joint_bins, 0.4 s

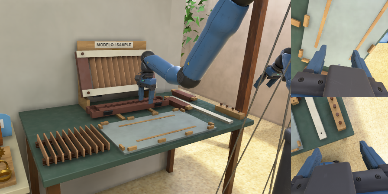R joints 38 -7 128 19 -95 -32, 418 -390 252, 52 0 -85, 0 -100 0, 94. L joints 8 24 77 0 -102 -75, 575 281 167, 0 0 -100, -92 -38 0, 62. Torso joints 845. Base. Camera -530 786 558, 87 -40 -30, -40 -92 5

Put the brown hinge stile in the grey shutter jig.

130 127 128 129 129 127 255 128 128 129 128 128 128 168 128 155 142 121
